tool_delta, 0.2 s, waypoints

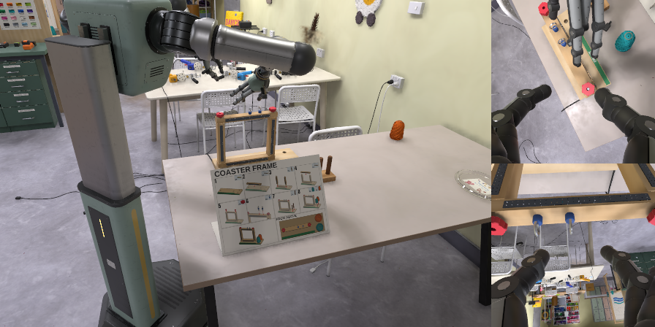R 35 486 1470, -25 82 52, -93 -4 -37, 59, tips 0 -37 151, 23 91 137, 0 39 152, -23 92 138. L -114 372 1451, 51 86 8, -25 23 -94, 48, tips 0 33 145, 23 -103 129, 0 -32 147, -23 -103 129. Base. Camera 1594, 0 49 87, 100 -1 0

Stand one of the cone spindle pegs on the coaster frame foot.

R500500500500500500568t500462495i500483509m500534495r500482509 L500500500t500501500i500500501m500500500r500500500 B500500500
